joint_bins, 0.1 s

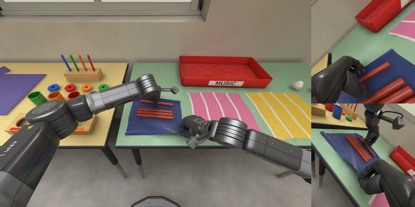R joints 50 53 -58 134 37 -70 52, 411 -124 21, 3 12 -99, 93 37 8, 0, tips 15 45 122, 21 56 125, 4 55 124, -13 52 122, -27 54 109. L joints 80 16 -81 82 42 -71 62, 604 -6 18, 0 -3 -100, -99 14 0, 35, tips 15 -22 124, 21 -71 125, 4 -71 125, -13 -72 122, -27 -74 109. Torso joints 207. Base. Head 0 40. Camera 141 0 512, 68 0 -74, 0 -100 0

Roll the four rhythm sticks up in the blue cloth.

128 128 128 128 128 128 128 0 128 128 128 128 128 128 128 128 128 128 128 128 128 128 128 128 128 128 128 128 128 128 91 129 127 128 128 128 128 128 128 128 128 131 128 128 131 128 128 128 128 128 128 128
